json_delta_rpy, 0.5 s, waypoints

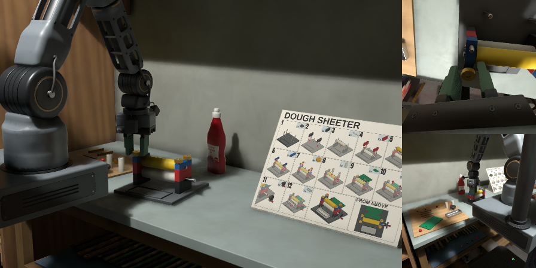R 387 26 110, 0 0 -100, 45 -89 0, 30. Base. Camera -605 -1067 483, 74 64 -22, 66 -75 0

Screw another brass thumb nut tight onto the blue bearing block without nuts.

{"arm": {"position": {"x": -0.1, "y": 0.2, "z": -0.1}, "rotation": {"roll": 0.0, "pitch": 0.0, "yaw": 59.9}}, "base": {"forward": -0.2, "left": 0.0, "turn_left": 0.0}}
